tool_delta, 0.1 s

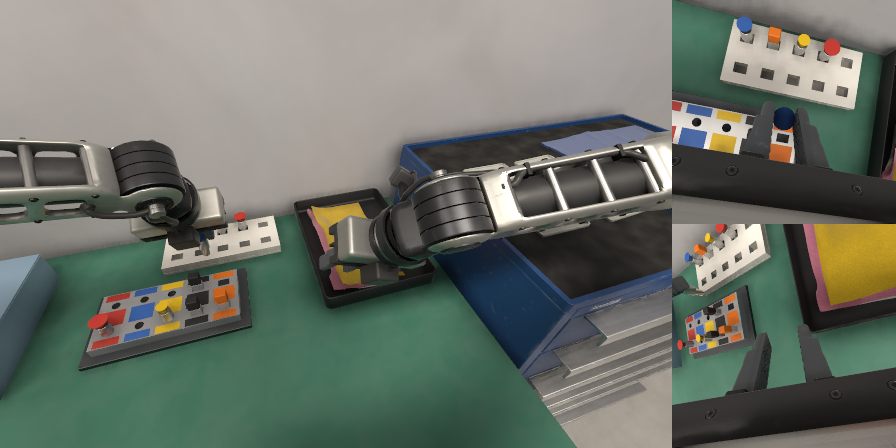R 3 336 311, -50 76 41, 87 42 26, 29. L -227 342 382, -16 84 52, 96 0 29, 21. Base. Head -20 40. Camera 466, 0 64 77, 100 0 0

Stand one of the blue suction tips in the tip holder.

R500500500 L485474490500500500480 B500500500
